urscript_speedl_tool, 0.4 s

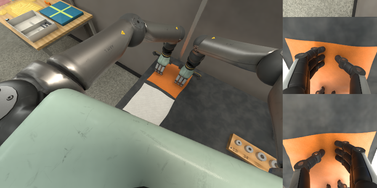R 283 637 416, -4 100 -5, -63 -7 -77, 25, tips 0 -22 144, 23 21 147, 0 21 147, -23 21 147. L 152 636 517, -5 100 -4, 64 7 77, 26, tips 0 23 145, 23 -21 147, 0 -21 147, -23 -21 147. Base. Camera 656, 0 90 44, 100 0 0

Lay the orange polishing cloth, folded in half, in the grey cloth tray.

speedl(in_tool([0.000, 0.014, 0.001, -0.02, -0.01, 0.00]), a=5) # right
rq_move(201) # right
set_thumb([0.000, 0.000, 0.000]) # right
set_index([0.000, 0.000, 0.000]) # right
set_middle([0.000, 0.000, 0.000]) # right
set_ring([0.000, 0.000, 0.000]) # right
speedl(in_tool([-0.001, -0.015, 0.002, 0.03, 0.00, 0.00]), a=5) # left
rq_move(202) # left
set_thumb([0.000, 0.000, 0.000]) # left
set_index([0.000, 0.000, 0.000]) # left
set_middle([0.000, 0.000, 0.000]) # left
set_ring([0.000, 0.000, 0.000]) # left
set_base([0.000, 0.000, 0.000])
